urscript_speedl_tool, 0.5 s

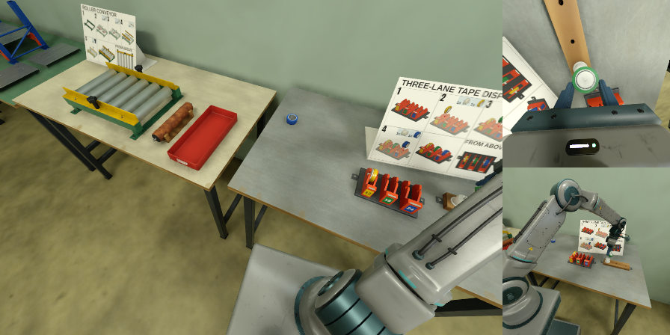R 681 548 312, -10 99 1, -57 -5 -82, 47. Base. Camera 665, 0 81 58, 100 0 0

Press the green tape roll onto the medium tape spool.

speedl(in_tool([-0.138, 0.037, 0.003, -0.02, -0.71, -0.13]), a=5)
rq_move(169)
set_base([0.000, 0.000, 0.000])
